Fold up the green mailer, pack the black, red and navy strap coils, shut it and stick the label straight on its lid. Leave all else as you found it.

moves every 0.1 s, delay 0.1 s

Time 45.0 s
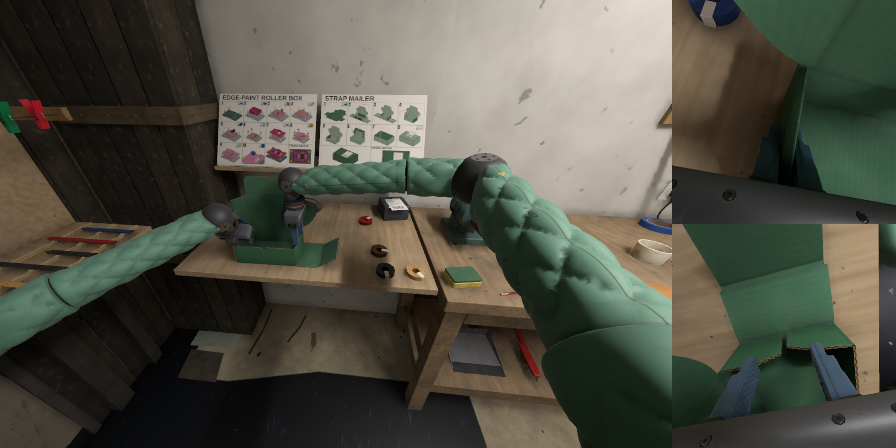C531 R467619413500600502490502400054e585545367 L416630423505582557600500491010e335596293 E492531

L498501500500500500497
L498501500500500501497
L500500500
L502499499500500500497
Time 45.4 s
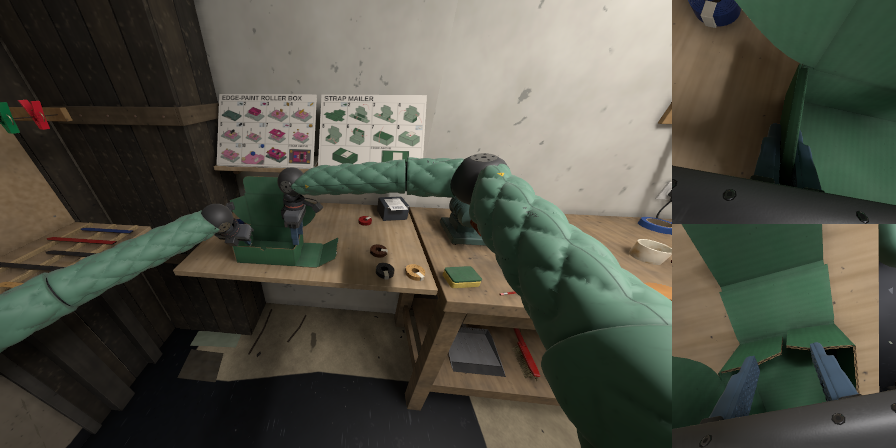C531 R467619413500600502490502400054e584545367 L415630423505582557600500491008e334595293 E492531

L503498499
hold
hold
hold
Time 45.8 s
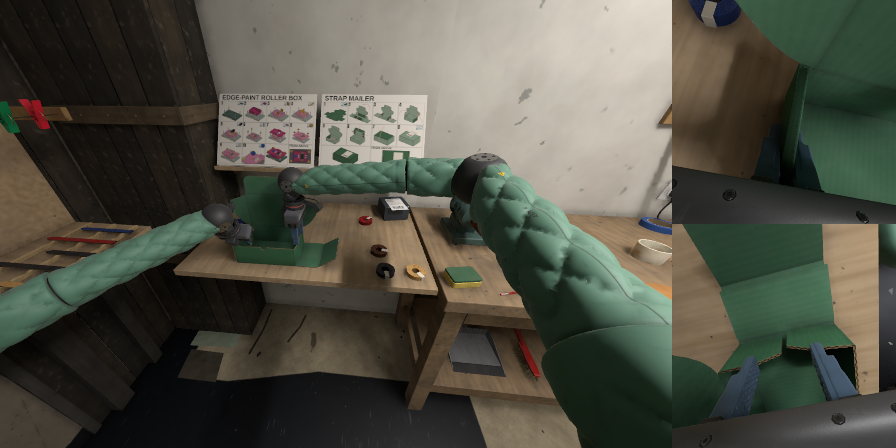C531 R467619413500600502490502400054e585545367 L415630423505582557600500491008e335595293 E492531

L502514499
L502527499
L502530499
L502530499499500500507
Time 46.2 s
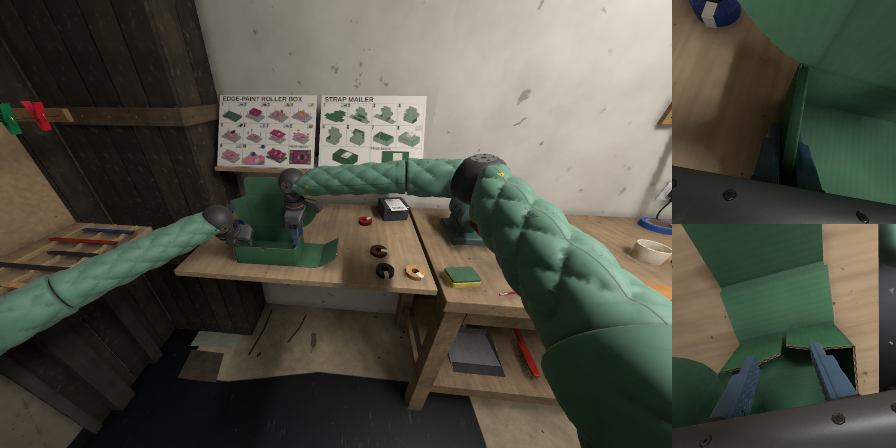C531 R467619414500600503490503401054e584546368 L415631424505581558600500491009e334597294 E492531

hold
hold
hold
hold
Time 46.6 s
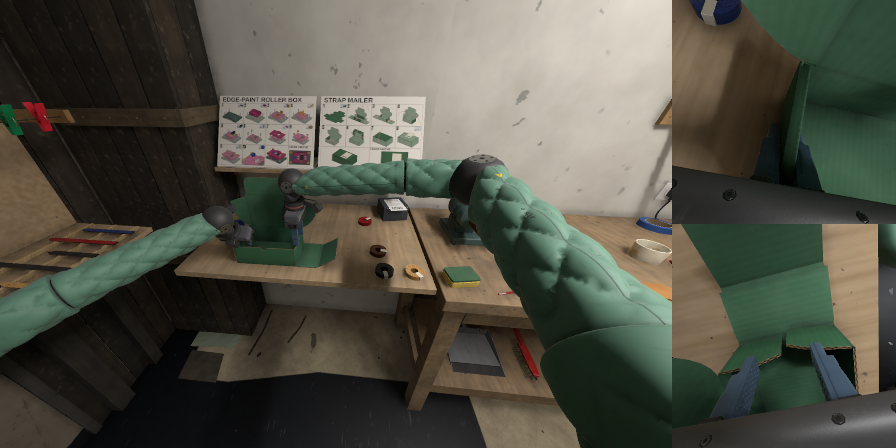C531 R467619415500600502490502400054e583546369 L414631425505582558600500492009e334597294 E492531

hold
hold
hold
hold
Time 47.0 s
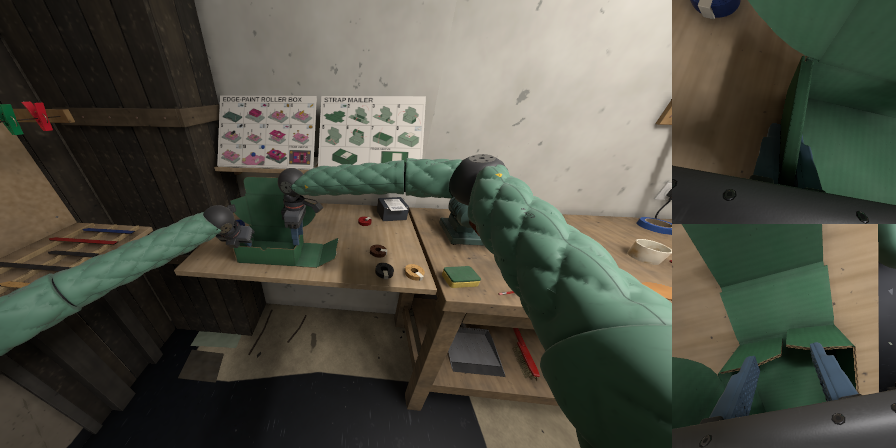C531 R467619415500600502491502400054e583546369 L415632424505583555600500491009e335597295 E492531

hold
L503522501504500500512
hold
L502521502
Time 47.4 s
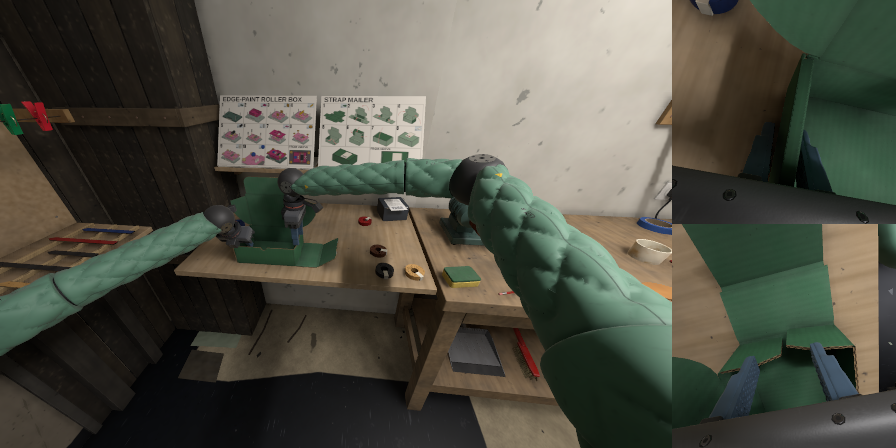C531 R467619415500600502491502400054e583546369 L415633424505584553600500491021e335597295 E492531

hold
hold
L502520503
hold
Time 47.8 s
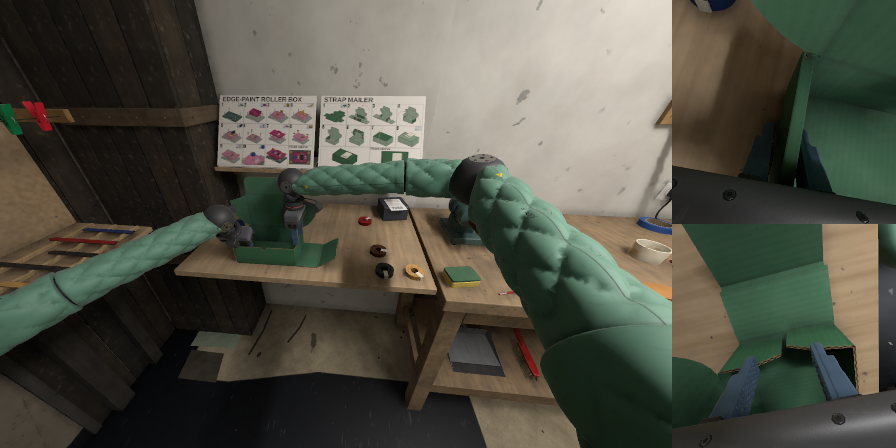C531 R467619415500600502490502400054e583546369 L415633424505585553600500491021e335597295 E492531

L502510503
R501505500501500500497 L502499503506499500495
R501499500503494502500 L502496503
R502490500505487504495 L502497503506500500495
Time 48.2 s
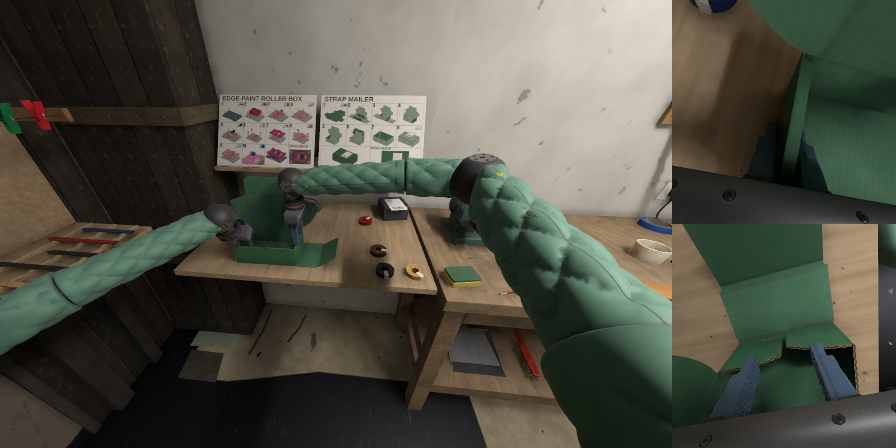C531 R467619414499600503494503400052e585545367 L415632423505584554600500491016e336596294 E492531

R506484499506484505495
R509481498507483505495 L502499499503500500497
R514487498506483505495 L502500498
R519494498506483505495 L502500498502500500497
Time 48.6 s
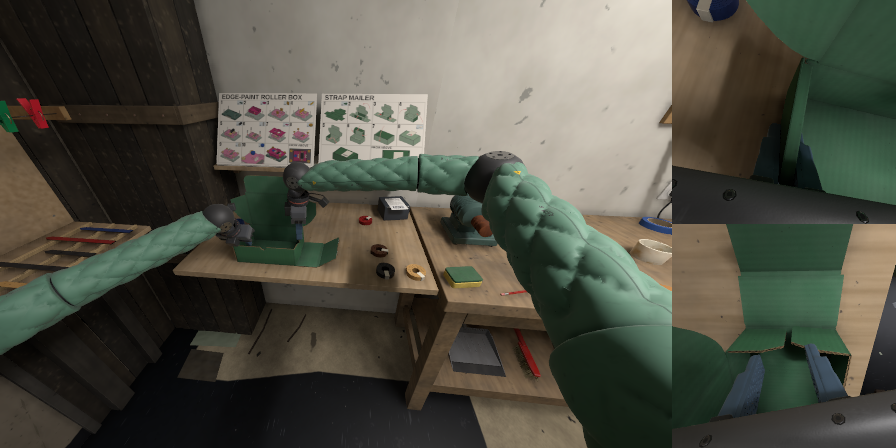C532 R469613413492599510515511402042e591544365 L416632423505583556600500491009e335596293 E492531

R522498499506483505495
R522498500506483505495
R522498500505483504495
R522498499505483504495
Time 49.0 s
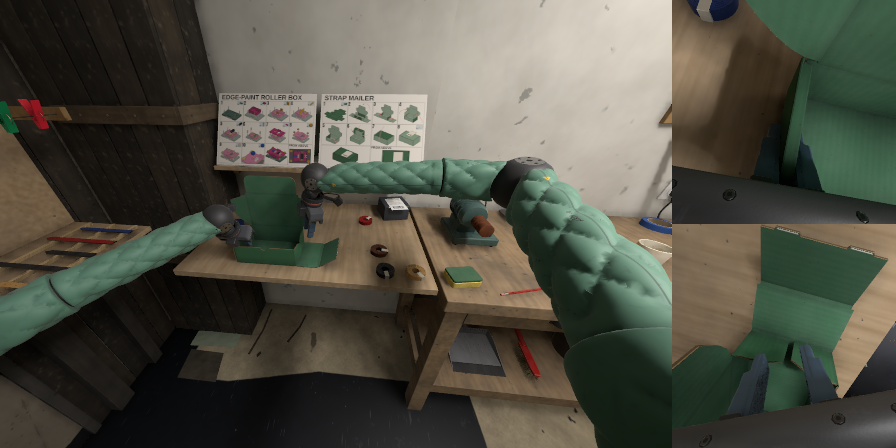C532 R478612413482597515538521410032e605546362 L416632423505583556600500491009e335596292 E492531

R522497499506483505495e527509490
R523498500506483505495
R522498499505483505495
R521500499505483505495
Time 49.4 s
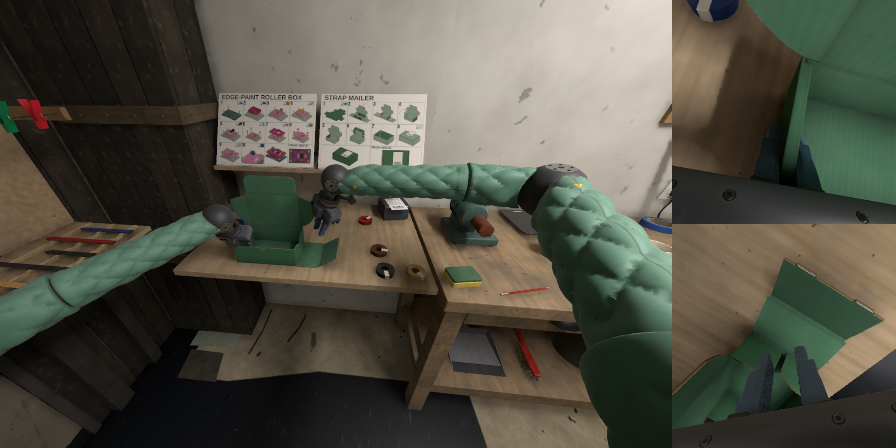C532 R487611413471594517557531424022e618548356 L415631423505583556600500491009e335596293 E492531

R520502500505483505495
R521504500506483505495
R520507500506483504495
R519509500505483504496
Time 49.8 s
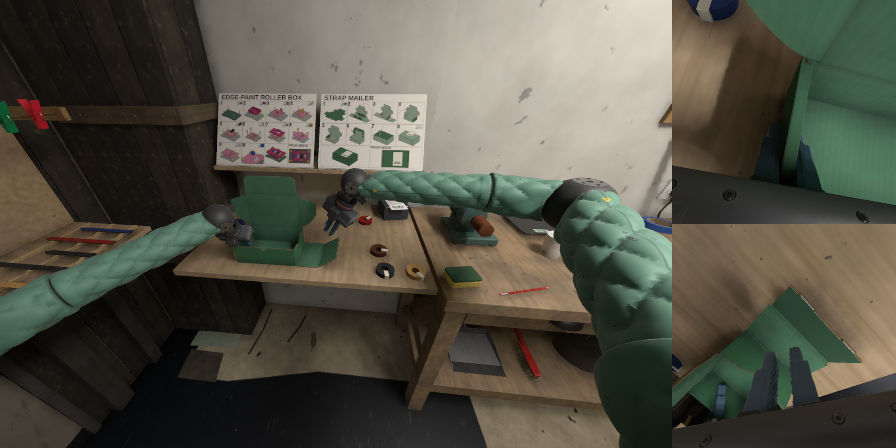C532 R495613414461590516572541444012e630554351 L415631423505583556600500491009e335596292 E492531

R518509500505483505497
R519510500505483505497
R518510500506483505500e514516490
R518510500506483505497
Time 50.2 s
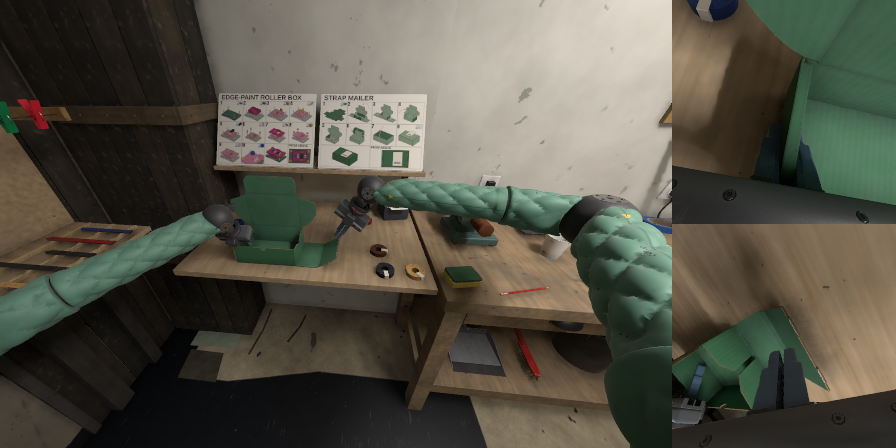C532 R504618414450586511581551470003e641562343 L415632423505583556600500491009e335597292 E492531

R518509499505484504500
R518510499505484504500
R512506500504489503500
R505502500502495502500
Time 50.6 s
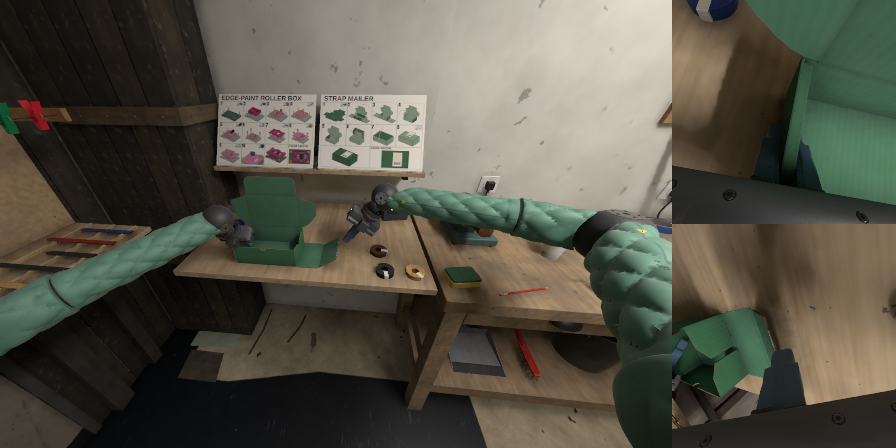C531 R511622414443582506582557490000e645567340 L415632423505583556600500491009e334597293 E492531

R500499499
hold
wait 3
R499498498
hold
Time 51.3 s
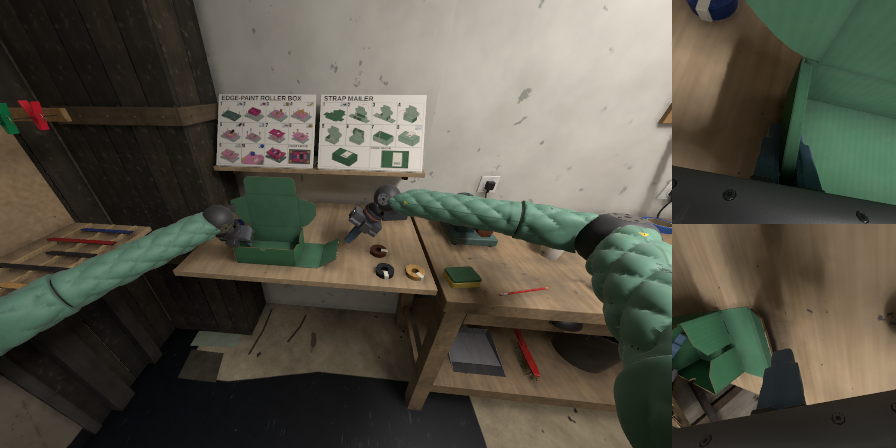C531 R511623414442582505581558493000e646568339 L415632423505583556600500491009e334597293 E492531

hold
hold
R497515498
R493530497500501500500
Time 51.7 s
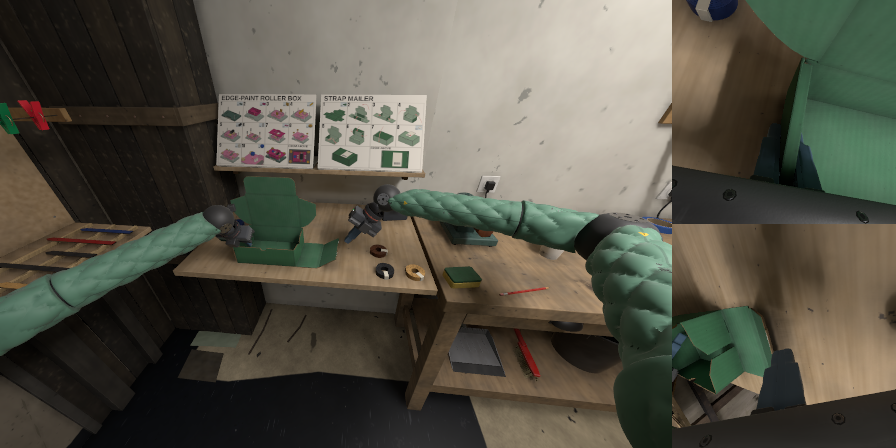C531 R511623414442582505581558493000e646568339 L415632423505583556600500491009e334597293 E492531

R486529498
R480515500e481506514
R479497501500500502500e484503512
R482484501501500505518e490504507
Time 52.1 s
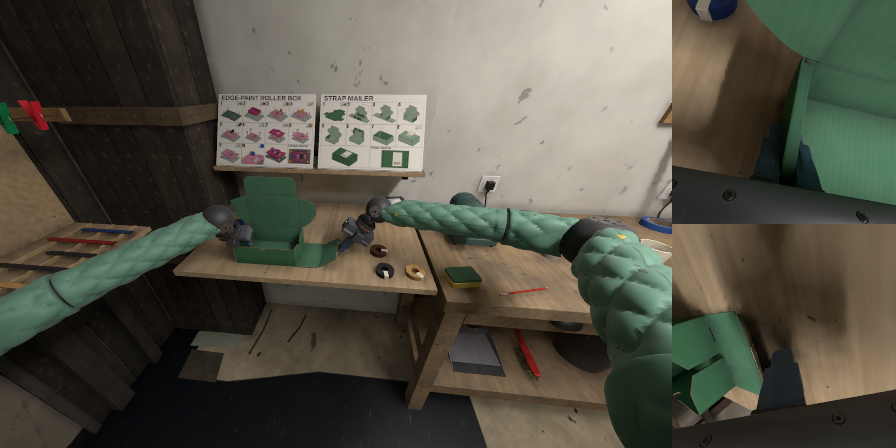C532 R503632414441581505580559492000e641572342 L415632423505583556600500491009e335596293 E492531

R485478500501500508500 L500500500
R484476500501500510540
R482481501501500514540
R479487502502501517523
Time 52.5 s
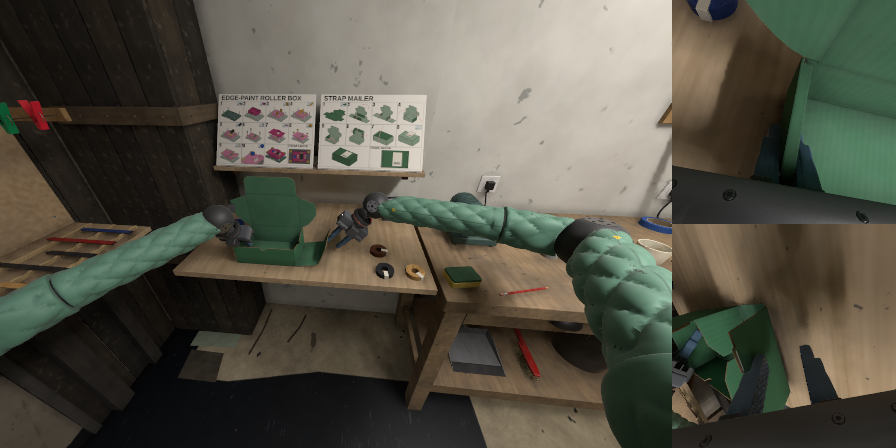C531 R497624415433574506573568493044e640573343 L415632423505583556600500491009e334597293 E492531

R478493502503502517500
R477495501504502516504 L500500500502500500500
R477497501504503516500
R477498501504504514495e488527502
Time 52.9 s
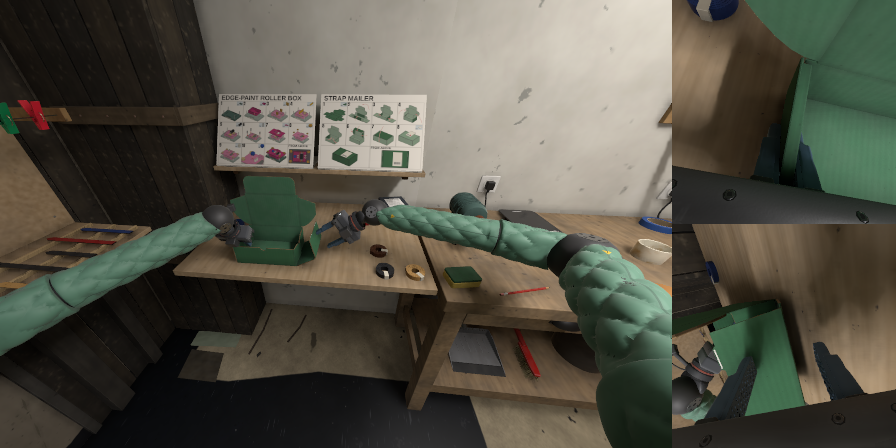C531 R487621416417555511555584494060e640583342 L415632423505583556600500491009e334597293 E492531

R476497501505507508500e487505508
R474495501506511502500
R473492501506511496497
R472491500504508489500
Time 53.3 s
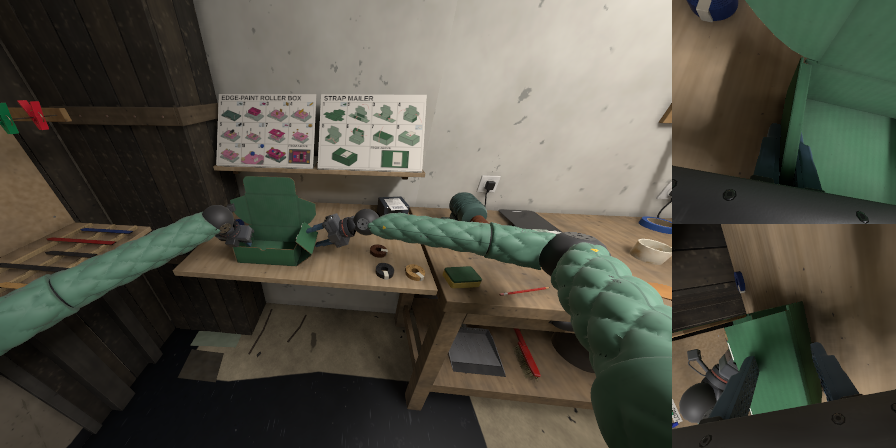C531 R476620417416546527547588495052e634579346 L415632423505583556600500491009e334597292 E492531

R472491500502506485500 L500501499
R475493501502505482500
R481496501501504481500
R489497500501503480500
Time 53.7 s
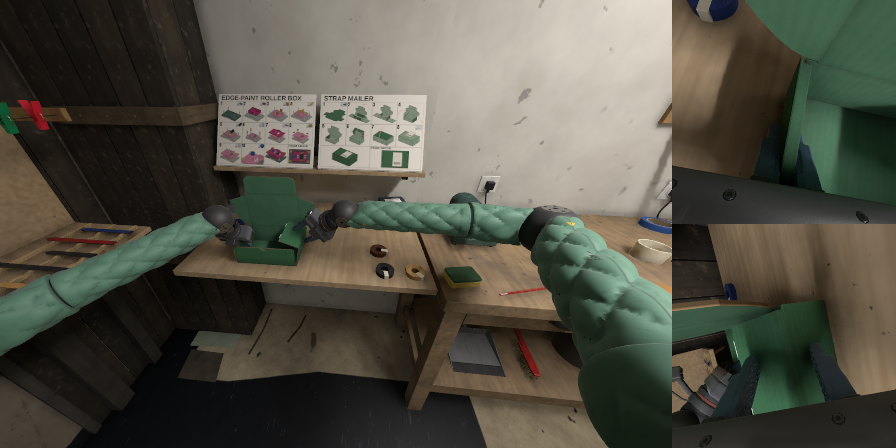C531 R466618418429562534564577494053e625571353 L415632423505583556600500491009e335597293 E492531

R496499499501502480503
R498500499501502480500e467473516
R497501499500502480500
R498502499500502480500
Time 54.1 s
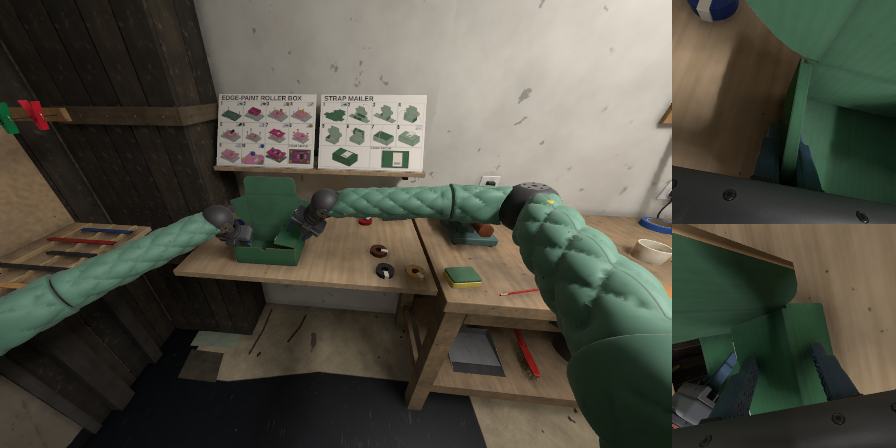C532 R464618418450578537583556492056e613560359 L415632423505583556600500491009e335597292 E492531

R499504499501502480500
R499504499503502481500
R500505499506503482495
R501505499509503484500
